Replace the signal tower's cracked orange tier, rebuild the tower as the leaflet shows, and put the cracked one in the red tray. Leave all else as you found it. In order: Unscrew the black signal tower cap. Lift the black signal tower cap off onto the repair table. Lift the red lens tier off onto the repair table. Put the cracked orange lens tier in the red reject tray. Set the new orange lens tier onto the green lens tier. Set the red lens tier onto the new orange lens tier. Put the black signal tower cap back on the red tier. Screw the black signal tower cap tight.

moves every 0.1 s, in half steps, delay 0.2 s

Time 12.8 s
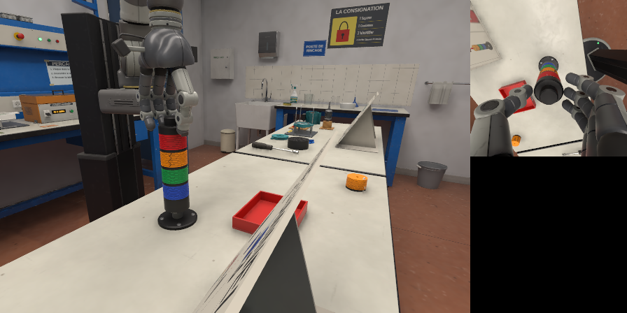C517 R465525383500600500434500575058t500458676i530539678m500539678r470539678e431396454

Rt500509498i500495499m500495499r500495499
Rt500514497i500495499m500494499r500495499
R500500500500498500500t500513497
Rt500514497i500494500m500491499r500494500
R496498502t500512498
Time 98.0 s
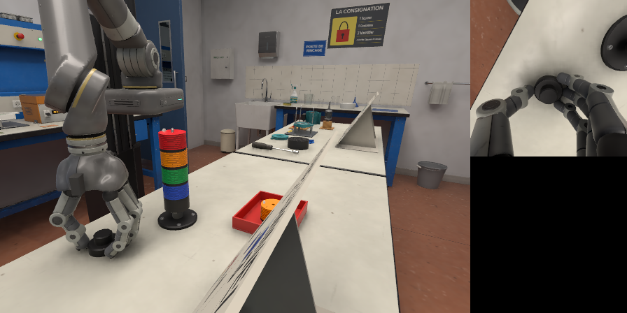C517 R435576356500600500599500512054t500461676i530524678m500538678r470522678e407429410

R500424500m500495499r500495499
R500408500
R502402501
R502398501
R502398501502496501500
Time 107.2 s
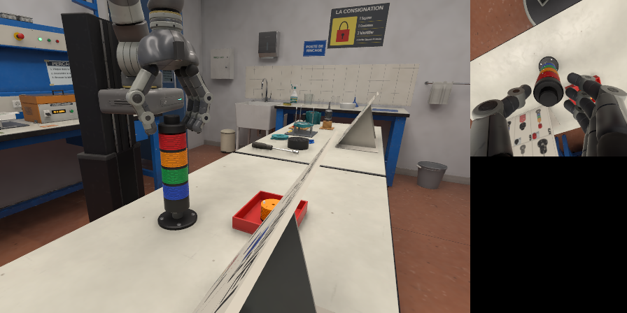C517 R465524383500600500577500564066t500454676i530543678m500544678r470544678e414398446

R498502499500430500500i500495500
R502500501500460500500t500505500i500495500m500495500r500495500
R502500501500488500500t500505500i500495500m500495500r500495500
Rr500495500
R500500500t500502500i500500499m500499500r500501500
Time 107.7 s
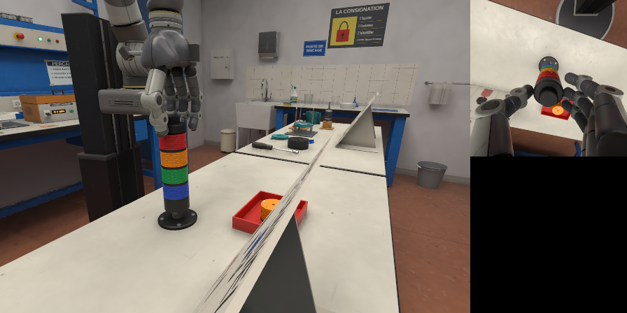C517 R465524383500600500525500597056t500459676i530537678m500538678r470538678e409400443

Rt500504499i500500499m500498500r500500499
Rt500507498i500499499m500497499r500499499
Rt500507499i500498500r500498500
Rt500508499i500497500m500495499r500497500
R502500501500506500500t500509499i500497500m500493499r500497500
R500500503500530500500t500511498i500496500m500491499r500496500
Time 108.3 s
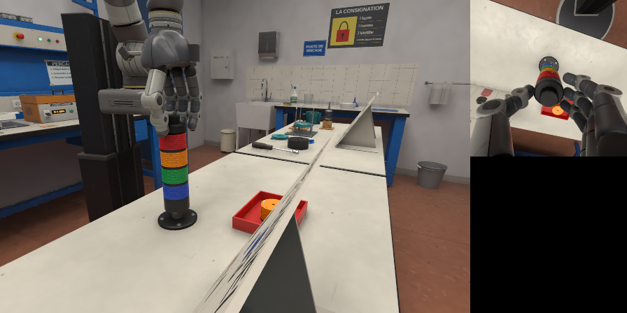C517 R465524383500600500525500597054t500461675i530534677m500538678r470535677e409400443

R500500503500558500500m500492499
R500500503500582500500i500497500m500491499
R500500503500596500500t500509498i500499500m500493499
R502500501500602500500t500507499i500501500r500501500
R502500501500602500500t500505499m500494499r500502500e516496509
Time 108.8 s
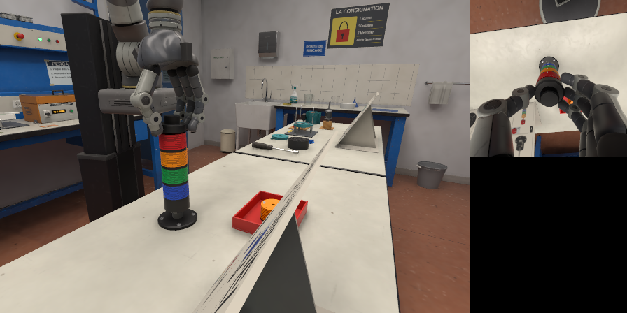C517 R465524383500600500569500573053t500463676i530530677m500538678r470531677e412399444

R502500501500602500500t500504499i500502500m500495499
R502500501500602500500t500504499i500502500r500502500
R502500501500600500500m500494499
R502500501500600500500t500505499
R500500500500600500500t500507499i500499500m500493499r500499500
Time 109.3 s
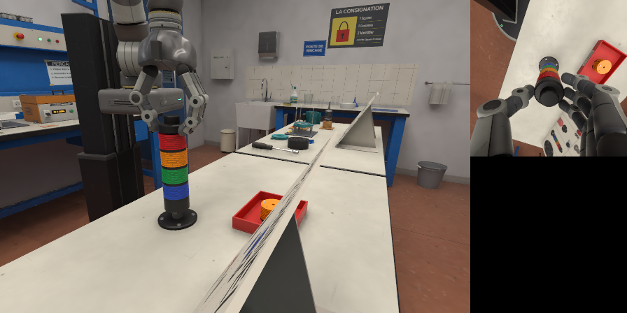C517 R465524383500600500599500483054t500462676i530532677m500538678r470533677e417397447

R501500498500600500500t500508499
R501500498500600500500r500498500e509498504
R500500497499600502500r500499500
R498500499499600502500t500507499
R501500498498600499500t500506499m500494500r500501500
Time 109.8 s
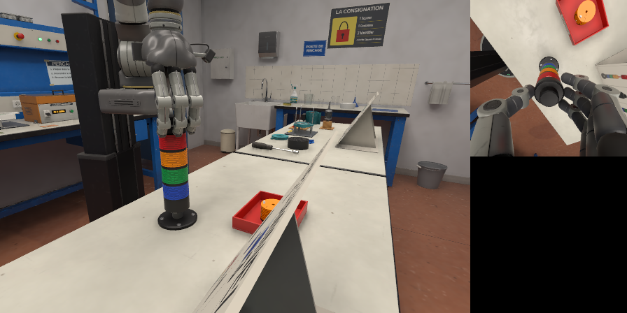C517 R465524383500600500541500409053t500462676i530531677m500538678r470532677e422397450

R498500499498600499500t500505499i500501500
R498500499500600500500
R498500499500600500500t500504499m500495499r500501500
R498500499500600500500m500494499e508500503
R498500499500600500500
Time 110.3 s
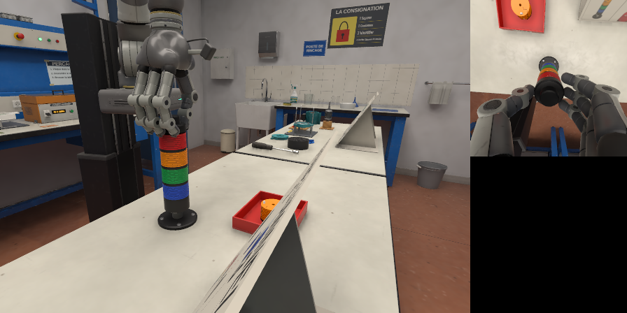C517 R466524383500600500447500415053t500462676i530532677m500538679r470533677e426396452

R498500499500600500500t500506499
R497500500500600500500t500507499i500499500r500499500
R499500502500600500500t500508498m500494499
R500500500500600500500
R497500500500598500500e508500503
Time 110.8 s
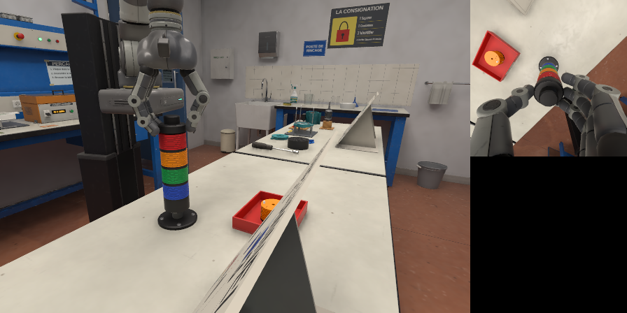C517 R465524383500600500400500496053t500461676i530532677m500537678r470533677e429396454

R499500502500586500500t500507499
R499500502500570500500t500505499m500496499
R499500502500538500500t500502500m500498500
Rt500499500i500501500m500501500r500501500
Rt500498500i500503500m500502500r500503500
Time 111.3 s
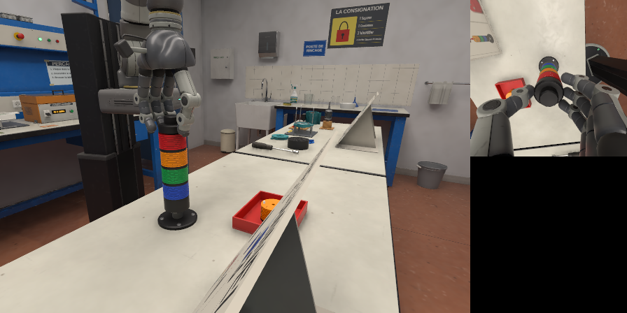C517 R465524383500600500428500569053t500461676i530531677m500538678r470532677e432396455

R499500502500492500500t500497500i500504500m500504500r500504500
R500500500500468500500t500496500i500505500m500505500r500505500
R500500500500440500500t500494500i500509501r500508501
R500500500500418500500i500508501
R502500501500406500500t500498500
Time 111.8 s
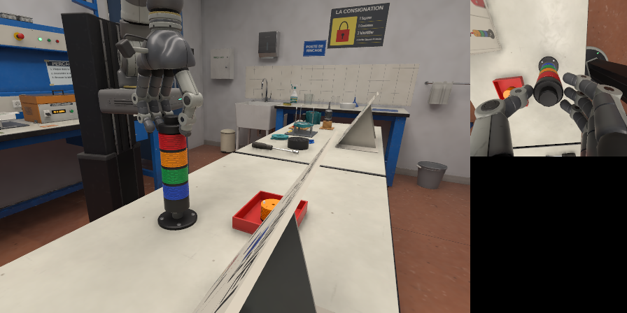C517 R465524383500600500417500556061t500457676i530536677m500542678r470537677e432396455

R500500500500402500500i500503500r500503500
R500500500500400500500e481500491
R500500500500400500500
R500500500500400500500
R500500500500400500500
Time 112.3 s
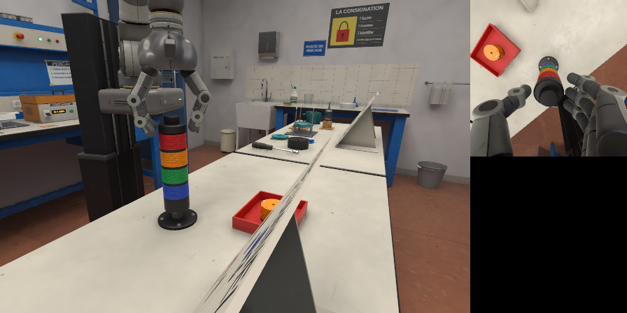C517 R465524383500600500405500468066t500454676i530543678m500543678r470543678e429396453

R500500500500400500500
R500500500500400500500
R500500500500402500500
R500498500500402500500e480502490
R500498500502400501500
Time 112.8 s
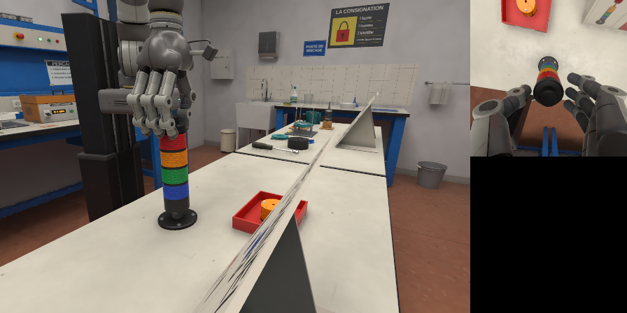C517 R465525383500600499474500403066t500454676i530543678m500543678r470544678e426396452

R497500500502400501500
R500502500500402500500
R502500501500402500500
R500500500500400500500
R500500500500400500500
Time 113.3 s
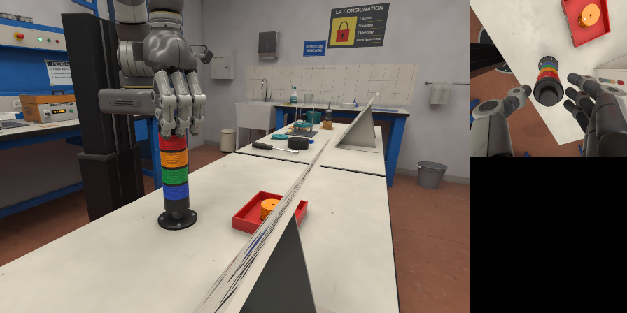C517 R465524383500600499565500424066t500454676i530543678m500543678r470544678e421397450

R500500500502400501500e479506487
R500500500502402501500
R498500499500402500500
R500500500500400500500
R502500501500400500500
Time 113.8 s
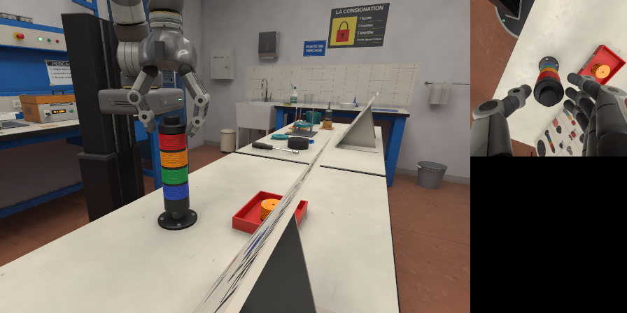C517 R465524383500600500599500511066t500454676i530543678m500543678r470544678e417398447

R500500500500400500500e476506485
R500500500500404500500t500504500i500496500m500496500r500496500
R500500500500416500500t500505500i500495500m500495500r500495500
R500500500500430500500t500505500i500495500m500495500r500495500
R500500500500460500500t500505500i500495500m500494500r500495500
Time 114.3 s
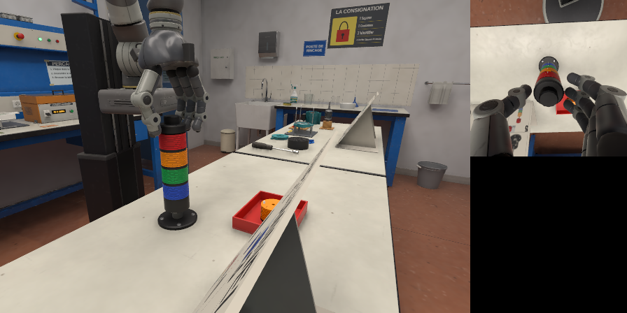C517 R465524383500600500549500587063t500456676i530542678m500542678r470542678e411399444

R500500500500488500500t500505500i500495500r500495500
Rt500504499i500498499m500498499r500498499
Rt500508498i500497499m500495499r500496499
Rt500513497i500495499m500492498r500495499
hold
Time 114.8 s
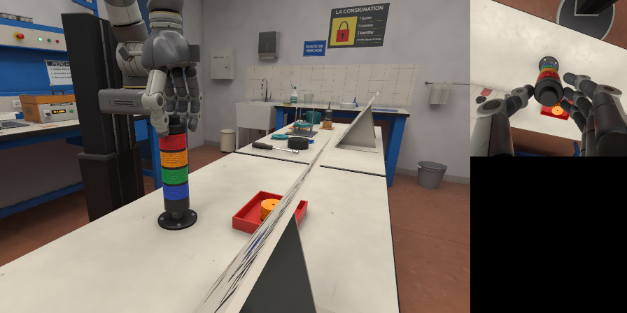C517 R465524383500600500525500597054t500460676i530535678m500538678r470536678e409400443

Rt500513497i500495499m500490498r500495499
Rt500511498i500497500
R500498503500506500500t500508499i500499500m500492499r500499500
R500498503500530500500t500507499i500501501m500493499r500501501
R500500503500560500500t500505499i500502501m500494499r500503501
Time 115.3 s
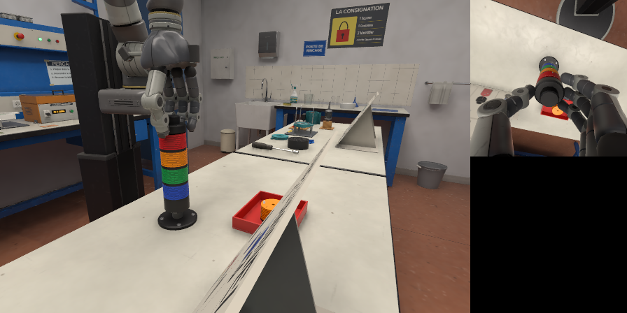C517 R465525383500600500525500597052t500463675i530530677m500538678r470530677e409400443

R500500503500582500500t500504499i500503500
R500498503500596500500t500503499i500503500m500495499r500502500
R500500503500602500500r500502500e516494512
R502500501500600500500t500504499i500501500m500494499r500501500
R502498501500600500500t500507499i500499500m500493499r500499500
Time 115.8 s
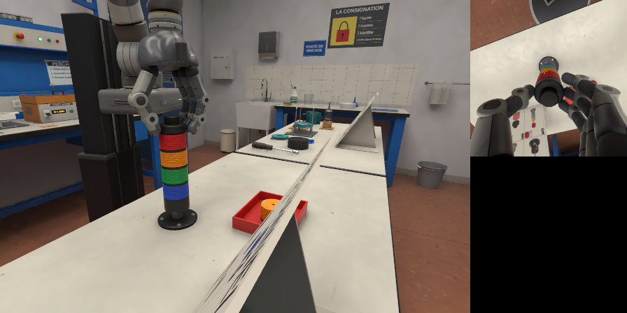C517 R465525383500600500582500558053t500461676i530533677m500538678r470533678e413398445

R502498501500600500500t500509499i500498500r500498500
R500500500500600500500
R500500500500600500500m500493499
R502498501500600500500t500507499m500493499e512498507
R503500500500600500500t500505499i500501500m500494499r500501500
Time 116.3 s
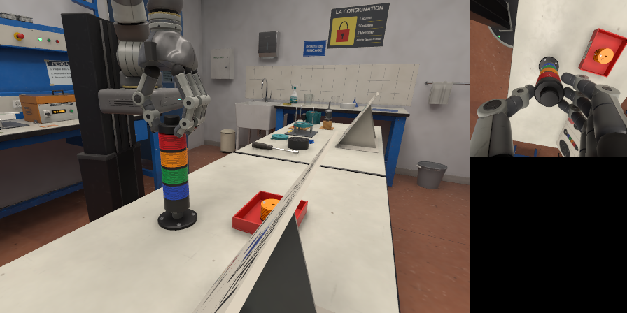C517 R465525383500600500593500464053t500462676i530532677m500538678r470532678e419397448

R501500498500600500500t500504499i500502500m500495499r500502500
R501498498500600500500t500503499
R500500497499600502500
R498500499499600502500t500504499m500494499
R500500500500600500500t500507499i500499500m500494499r500499500e508498506
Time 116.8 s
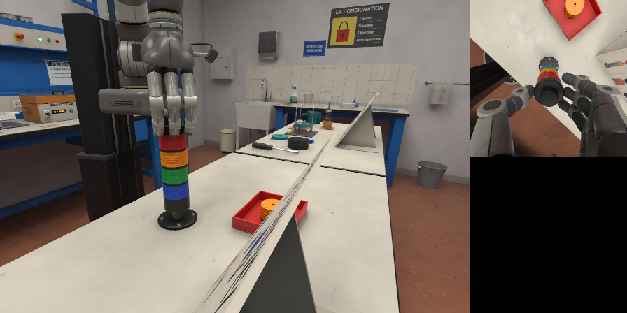C517 R465525383500600500523500403054t500461676i530533677m500538678r470533678e423397450

R500500500500600500500t500509499i500498500m500493499r500498500
R498500499500600500500
R498500499498600499500
R498500499500600500500t500506499m500494499
R498500499500600500500t500505499i500501500m500495499r500501500
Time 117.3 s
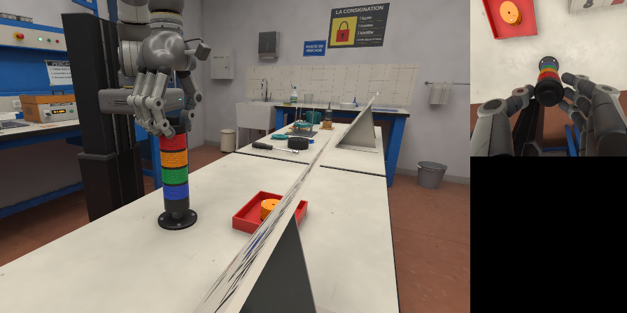C517 R466525383500600500432500427053t500462676i530532677m500538678r470532678e427396452

R498500499500600500500t500504499i500502500r500502500
R497500500500600500500t500503499e506500505
R497500500500600500500m500496499r500502500
R497500500500598500500t500505499m500495499
R500500500500588500500t500508498i500499500m500494499r500499500
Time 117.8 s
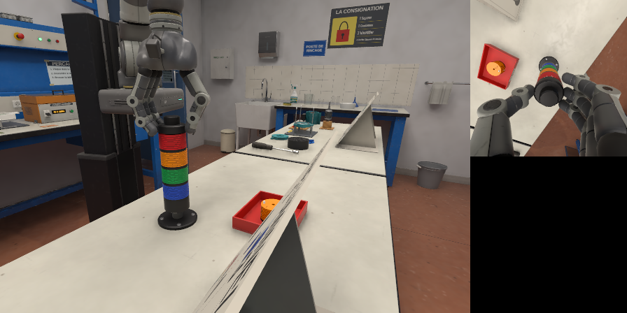C517 R465525383500600500401500515053t500461676i530533677m500537678r470533678e430396454

R500500500500570500500t500507499m500495500
R499500502500538500500t500502500m500498500r500499500
R499498502t500498500i500501500m500501500r500501500
Rt500497500i500503500m500502500r500503500
R500500500500492500500t500496500i500505500m500504500r500505500
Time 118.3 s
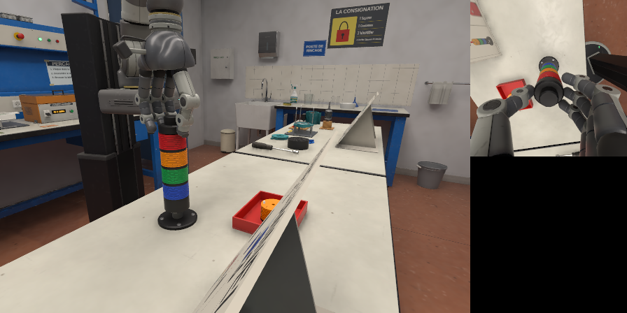C517 R465525383500600500429500570054t500461676i530532677m500538678r470533678e433396455

R500500500500468500500t500496500i500506500m500505500r500506500
R500500500500440500500t500495500i500508500r500508500
R500500500500418500500t500497500
R500500500500406500500e483500493
R500500500500400500500i500502501
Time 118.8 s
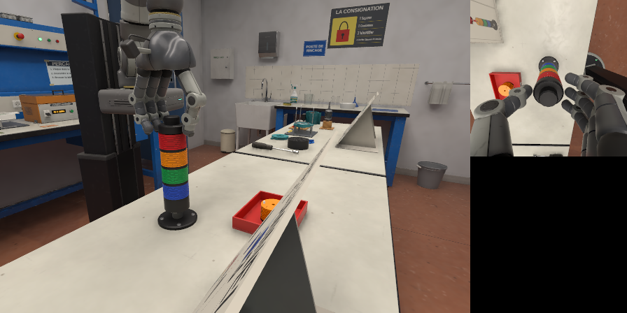C517 R465525383500600500410500543064t500455676i530540677m500543678r470540678e432396455

R500498500500400500500
R502498501500400500500
R500500500500402500500
R500500500500402500500e483500490
R500500500500400500500
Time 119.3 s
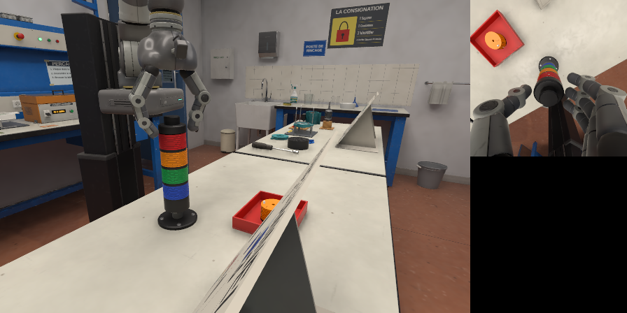C517 R465525383500600500414500450065t500455676i530543678m500543678r470543678e429396453

R499500502500400500500
R499500502500400500500
R500500500500400500500
R500500500500400500500
R500500500500402500500
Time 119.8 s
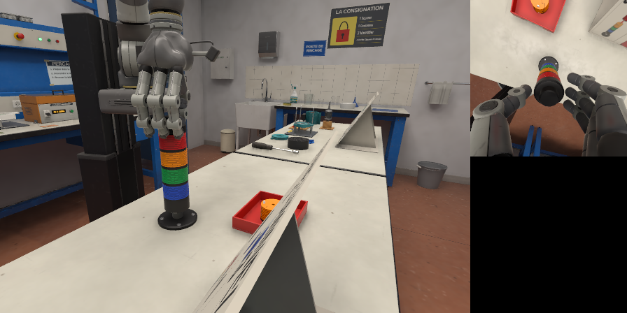C517 R465525383500600499493499400065t500455676i530543678m500543678r470543678e425396451

R500500500502402501500e481504486
R500500500502400501500
R498500499500400500500
R500500500500402500500
R500500500500402500500
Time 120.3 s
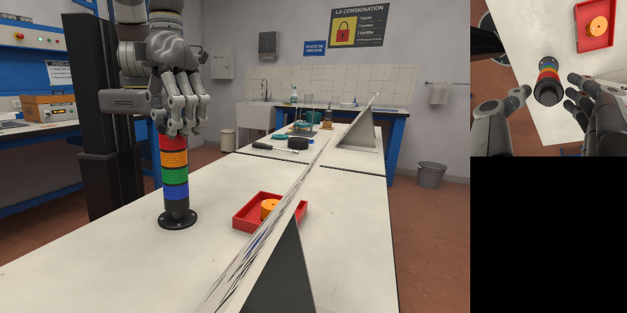C517 R465525383500600500579500438065t500455676i530543678m500543678r470543678e420397449

R500500500500400500500
R500500500500400500500e479506487
R500500500500400500500
R500500500500400500500
R500500500500402500500
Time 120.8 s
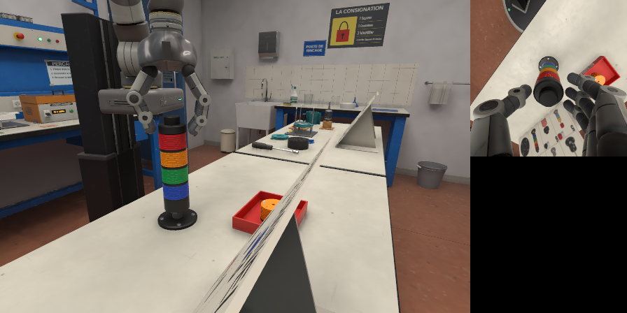C517 R465525383500600500595500530065t500455676i530543678m500543678r470543678e416398447

R500500500500404500500t500504500i500496500m500496500r500496501
R500500500500414500500t500505500i500495500m500495500e479508485
R500500500500430500500t500505500i500495500m500495500r500495500
R500500500500460500500t500505500i500494500m500495500r500495500
R502500501500488500500t500501500i500499500m500499500r500499500
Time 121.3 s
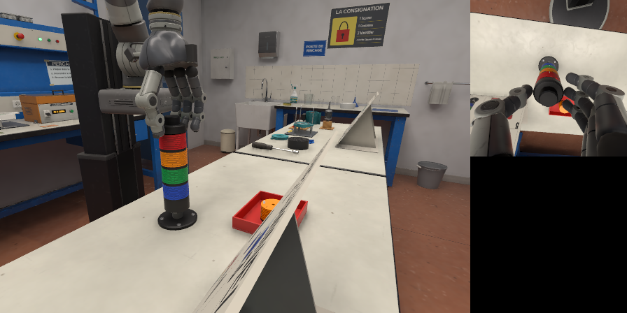C517 R465525383500600500536500593059t500458676i530540678m500540678r470540678e410399443

Rt500504499i500498499m500498499r500498499
R500500500t500509498i500497499m500495499r500496499
Rt500515496i500493498m500492498r500493498
hold
Rt500514497i500494499m500490498r500495499
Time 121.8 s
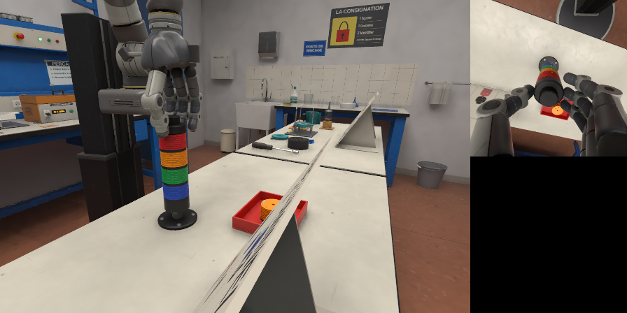C517 R465525383500600500525500597054t500461676i530535678m500538678r470535677e409400443

Rt500512498i500497500r500497500
R500498503499506502500t500509499i500500501m500490499r500499501
R502498504499530502500t500508499m500492499r500501501
R500500503500558500500t500506499i500502501m500493500r500502501
R500500503500582500500t500505499i500503500m500494499r500503500
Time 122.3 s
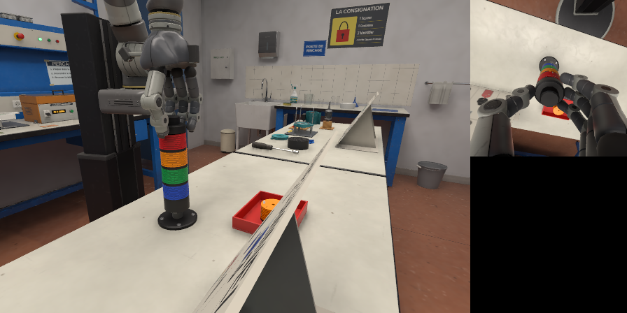C517 R465525383500600500530500595053t500463676i530530677m500539678r470530677e409400442

R500500503500596500500t500503499i500503500m500495499
R500500503500602500500t500502499i500503500m500495499r500503500
R502500501500602500500m500495499e515496511
R502500501500600500500t500506499i500499500m500494499r500500501
R500500500500600500500t500510498i500498500m500493499r500498500
